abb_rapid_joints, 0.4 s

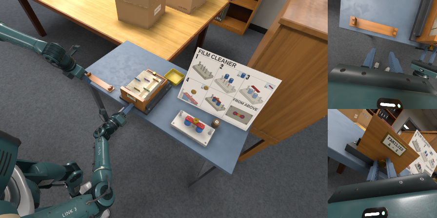R joints 35 4 -80 66 -68 -52 -117, 558 77 37, 96 27 0, 17 -62 76, 21. L joints 96 64 -109 120 -113 72 76, 447 286 142, 31 9 -95, 26 -97 -1, 37. Torso joints 470. Base. Camera 330 -379 771, 41 37 -83, 75 -66 7
T_ROB_R: MoveAbsJ [34.6,3.8,-79.9,65.5,-67.6,-51.8,-117.5], vmax, fine, tool0;
T_ROB_R: g_MoveTo 20.5;
T_ROB_L: MoveAbsJ [96.3,63.9,-108.6,120.0,-112.8,72.4,76.0], vmax, fine, tool0;
T_ROB_L: g_MoveTo 37.5;
Set_torso [470.0];
Set_base [0.0,0.0,0.0];

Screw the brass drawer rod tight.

T_ROB_R: MoveAbsJ [30.8,2.9,-72.8,65.9,-71.7,-47.4,-67.9], vmax, fine, tool0;
T_ROB_R: g_MoveTo 0.0;
T_ROB_L: MoveAbsJ [96.4,63.9,-108.5,120.0,-112.6,72.5,76.0], vmax, fine, tool0;
